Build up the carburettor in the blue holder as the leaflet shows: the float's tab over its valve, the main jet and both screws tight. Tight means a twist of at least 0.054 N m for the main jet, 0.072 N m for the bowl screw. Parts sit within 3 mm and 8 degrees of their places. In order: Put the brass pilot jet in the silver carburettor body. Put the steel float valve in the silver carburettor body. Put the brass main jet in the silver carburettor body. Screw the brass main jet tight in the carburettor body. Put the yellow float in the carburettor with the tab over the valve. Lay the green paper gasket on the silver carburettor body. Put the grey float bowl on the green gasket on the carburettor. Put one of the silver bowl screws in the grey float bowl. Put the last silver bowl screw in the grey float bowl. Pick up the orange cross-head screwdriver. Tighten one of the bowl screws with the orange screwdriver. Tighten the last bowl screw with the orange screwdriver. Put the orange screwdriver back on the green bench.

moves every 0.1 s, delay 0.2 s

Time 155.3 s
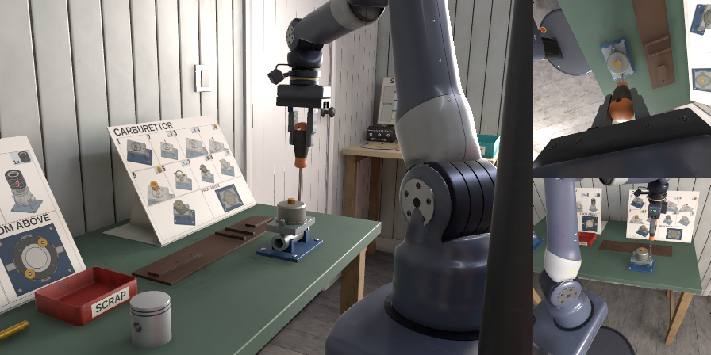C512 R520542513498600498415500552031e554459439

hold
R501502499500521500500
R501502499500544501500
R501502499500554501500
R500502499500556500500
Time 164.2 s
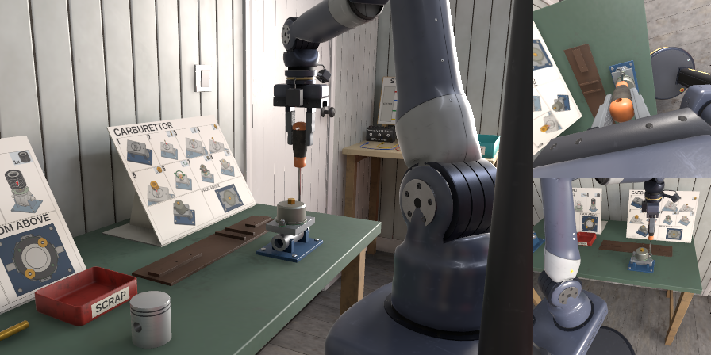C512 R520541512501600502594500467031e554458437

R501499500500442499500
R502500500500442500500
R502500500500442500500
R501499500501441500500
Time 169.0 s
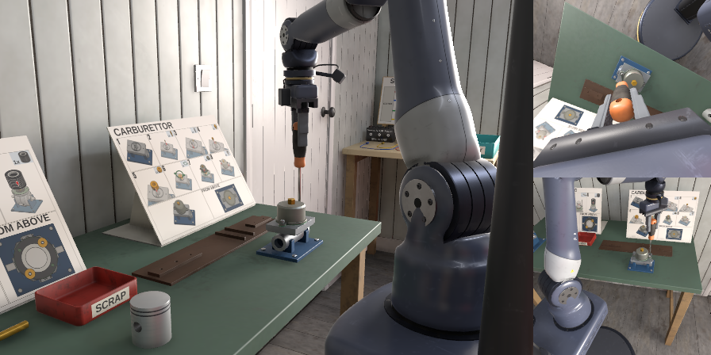C512 R519541512503600501534500406031e553459438

R501499499500442500500
R501499499500442500500
R502500499501441500500
R502500499501442499500
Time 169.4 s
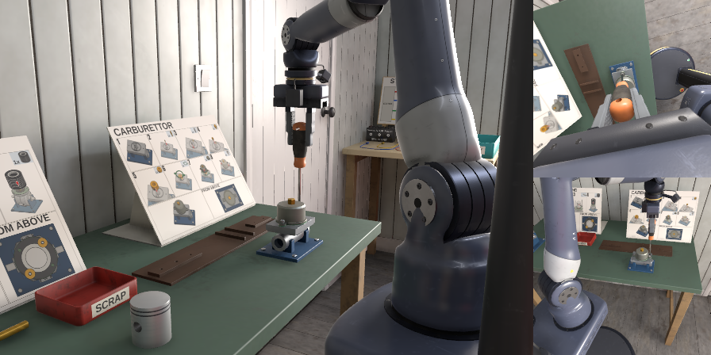C512 R520541512501600502594500467031e554458437

R501499500501443499500
R501499501500442500500
R501499500500442500500
R502499500500441499500
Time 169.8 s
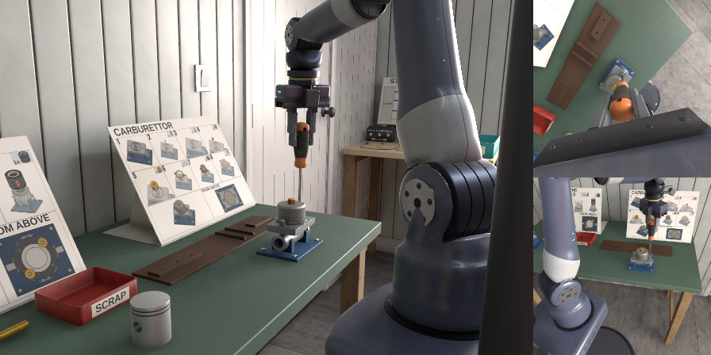C512 R520541512499600503585499553031e555458436

R501499500501442499500
R501500501501442500500
R501500501500441500500
R500499501500442499500
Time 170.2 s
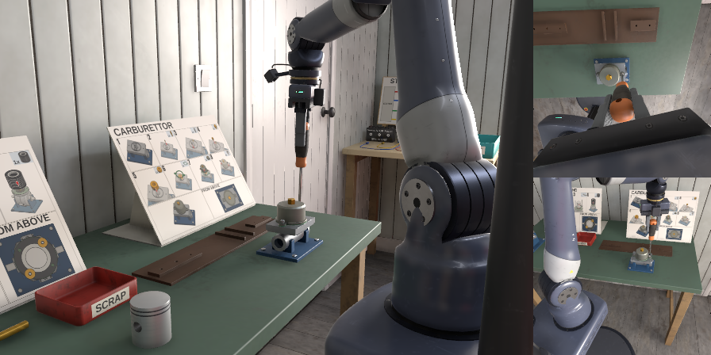C512 R520541512497600501513500599031e555458437

R500499500501444499500
R500500500501449500500
R500503500500469500500
R500505500
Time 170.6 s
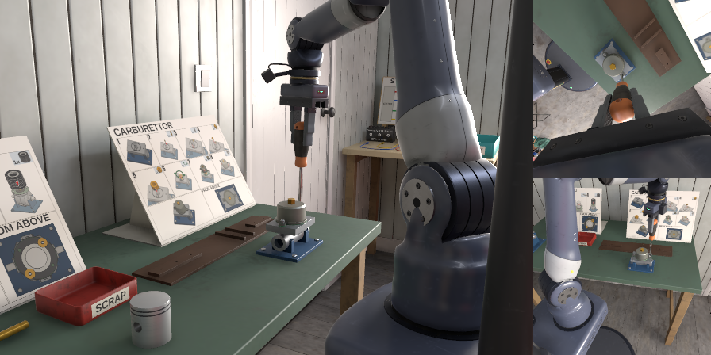C512 R520541512498600498432500573031e554459438

R500503499500499500500
R501502499
hold
hold
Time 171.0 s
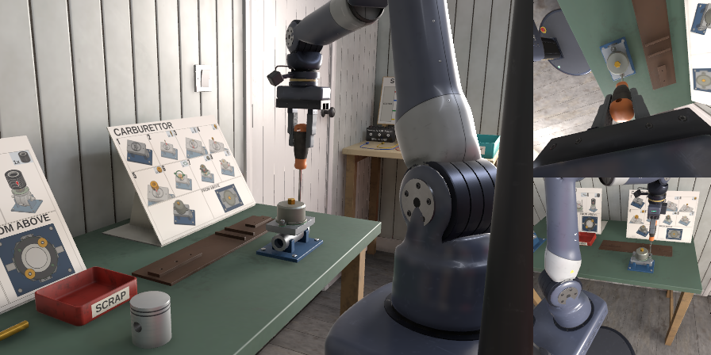C512 R520542512499600498415500552031e554459439

R501502500500522500500
R501502499500544500500
R501502499500554500500
R500502499500557501500
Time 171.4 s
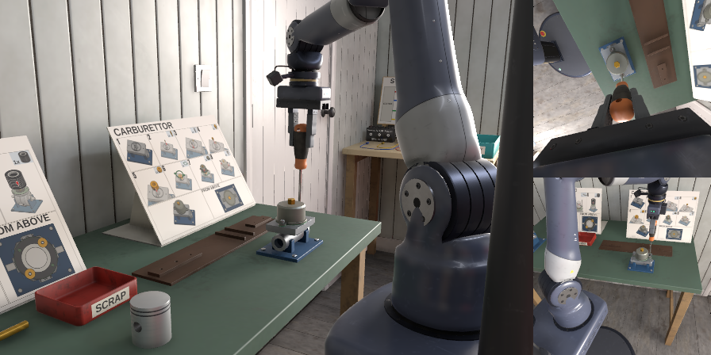C512 R520542512498600498422500563031e554459439

R500502499499558501500
R500502499499558501500
R500502499500557500500
R499502499500559500500
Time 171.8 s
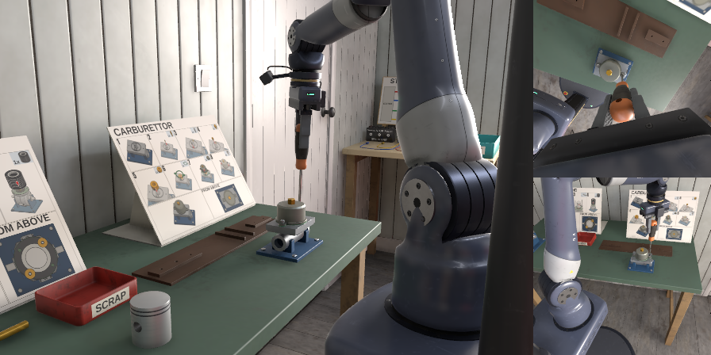C512 R520542512497600500484500599031e555458437

R500502499500559501500
R500502500500558501500
R500502500500558501500
R499502500500558501500
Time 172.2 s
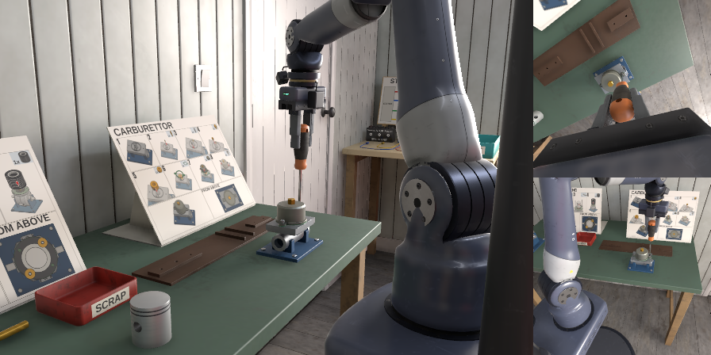C512 R520542511499600502573499568031e555458436

R499502500500558501500
R499502501500558500500
R500502501500558501500
R500502501500559501500
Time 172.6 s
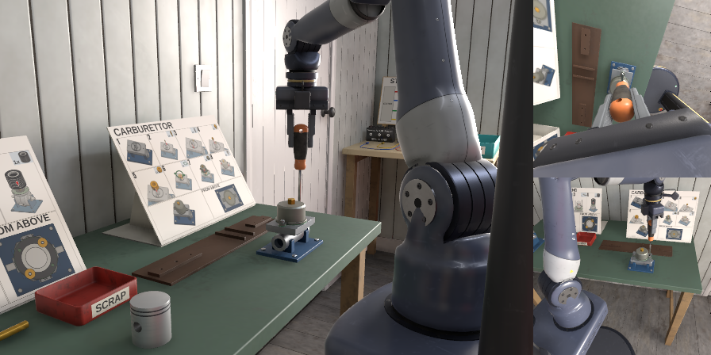C512 R520542511501600503599500488031e554458436

R500502501500558501500
R500502501500558500500
R501502501500558500500
R501502501500558501500
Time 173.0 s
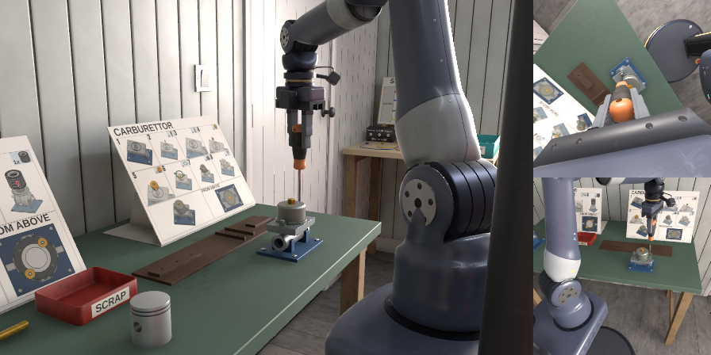C512 R519542512502600501555500417031e553459438

R501502501500556501500
R501501500500550500500
R501499500500531500500
R501496500500509500500
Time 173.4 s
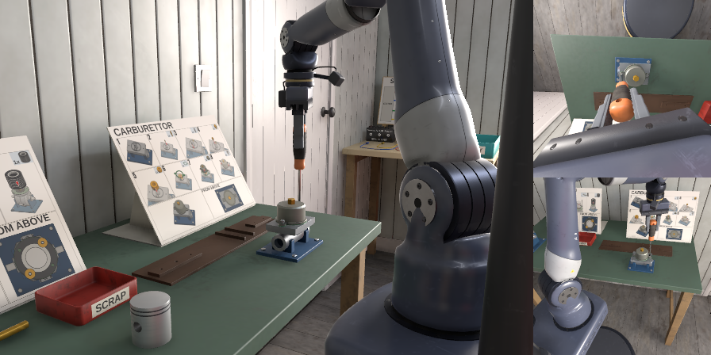C512 R519542512502600499473500404031e553459439

R500496500500485500500
R500497499500466500500
R500499499500453500500
R500499499501446500500
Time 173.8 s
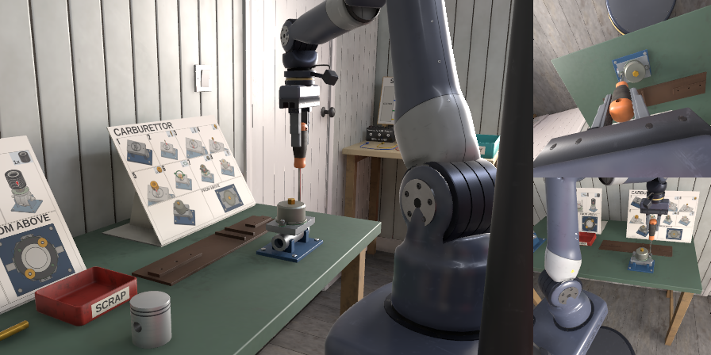C512 R520542512502600498452500412031e553459439

R501499499501443500500
R501499498500443499500
R501500498500442499500
R501500499500441500500
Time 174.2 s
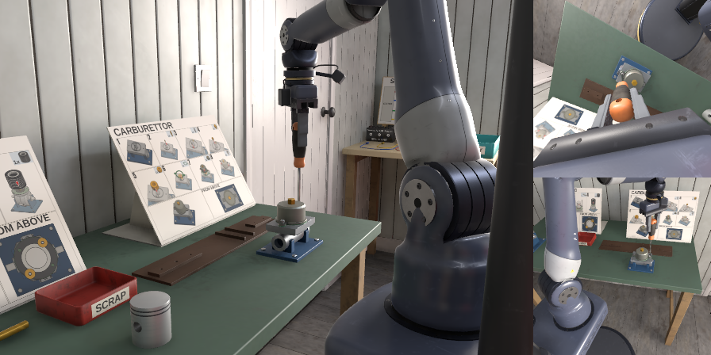C512 R519541512502600501535500406031e553459438

R501499499500443500500
R501499499501442500500
R501499499501441500500
R502499500500442499500
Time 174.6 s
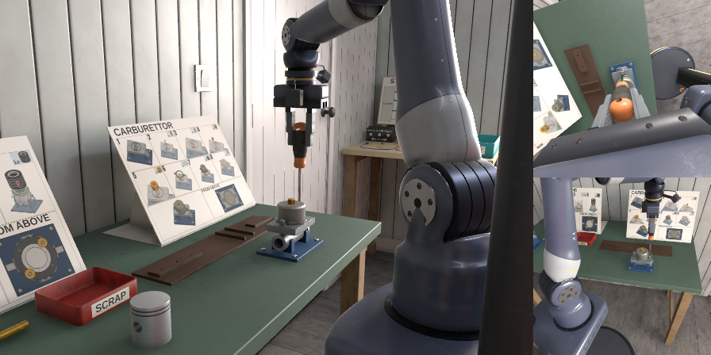C512 R520541512501600502594500467031e554458437

R502500500500442499500
R501500500500442500500
R501499500501442500500
R502499501501441499500
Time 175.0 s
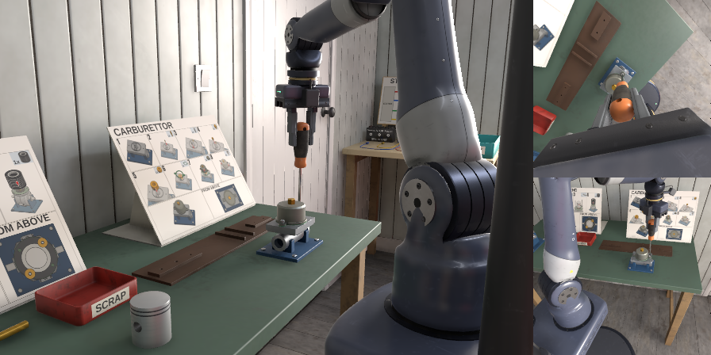C512 R520541512499600502585500553031e555458436

R501499500500442499500
R501500500500442499500
R501500501501441500500
R500499501501441500500
